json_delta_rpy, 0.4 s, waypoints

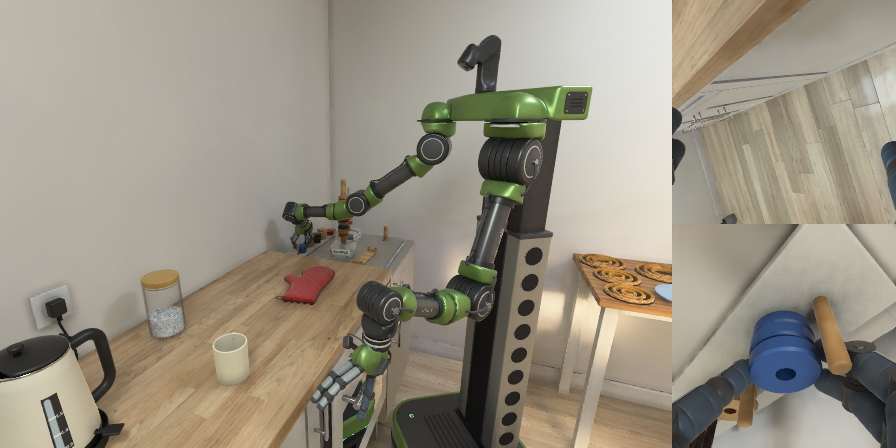R 562 -672 900, 8 -40 -91, 98 20 0, 37, tips 0 -27 145, 12 28 147, -12 27 146. L 583 463 936, 61 29 -74, -66 -32 -68, 126, tips 0 75 145, 12 -74 147, -12 -74 147. Base. Camera 704 1064 1513, -17 -94 -28, -98 18 -1

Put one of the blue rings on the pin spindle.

{"right": {"position": {"x": -54.6, "y": -42.9, "z": 146.1}, "rotation": {"roll": 0.4, "pitch": 0.2, "yaw": 13.1}, "grip": 0.18, "thumb": {"thumb_x": 0.0, "thumb_y": 8.8, "thumb_z": -1.9}, "index": {"index_x": 0.0, "index_y": -8.7, "index_z": -1.9}, "middle": {"middle_x": 0.0, "middle_y": -7.2, "middle_z": -1.7}}, "left": {"position": {"x": 0.0, "y": 0.2, "z": -0.1}}, "base": {"forward": -0.1, "left": -0.1, "turn_left": 0.0}}
